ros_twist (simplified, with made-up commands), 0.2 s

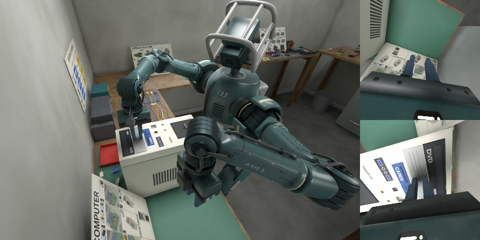R 491 73 290, 0 -1 -100, 100 -2 0, 14. L 400 390 325, 0 0 -100, -14 99 0, 27. Base. Camera 534 601 759, -30 -74 -60, -93 37 2

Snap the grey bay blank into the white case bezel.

right_twist: {linear: {x: 0.000, y: 0.000, z: 0.022}, angular: {x: 0.00, y: 0.00, z: 0.00}}
right_gripper: {position: 0.014}
left_twist: {linear: {x: 0.000, y: 0.000, z: 0.000}, angular: {x: 0.00, y: 0.00, z: 0.00}}
left_gripper: {position: 0.027}
cmd_vel: {linear: {x: 0.000, y: 0.000}, angular: {z: 0.00}}
